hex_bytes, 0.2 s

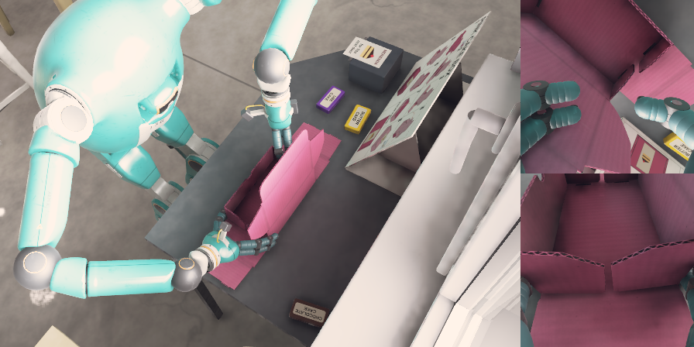R -156 1160 535, 52 49 70, 80 0 -59, 126, tips 0 -73 145, 12 75 145, -12 74 146. L -53 1018 674, 5 98 -18, -4 18 98, 44, tips 0 31 129, 12 -30 130, -12 -29 131. Base. Camera 1185, -9 86 51, 99 11 0

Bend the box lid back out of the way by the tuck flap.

80080080080080080015D80080080080080080080080080080173E6BA8397C0567A7D800800800800800800800800800800800800
